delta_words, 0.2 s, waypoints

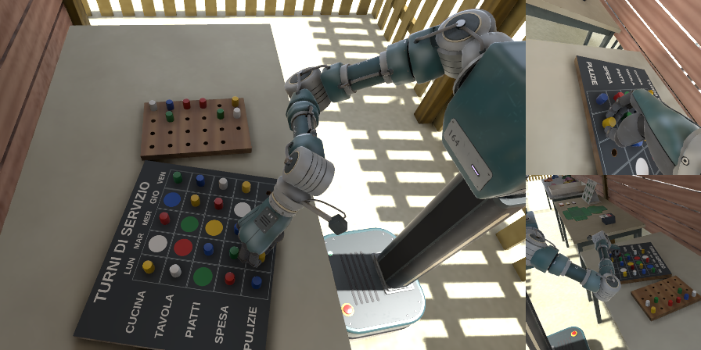R 42 668 257, 0 100 -1, -77 0 -64, 12, tips 15 33 124, 24 61 125, 6 59 125, -10 43 56, -22 42 51. Base. Camera 715, 6 82 57, 100 -7 0

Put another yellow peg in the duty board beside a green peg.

R right 0 close 12t501511497i499494498m500496498r500499499l500500500
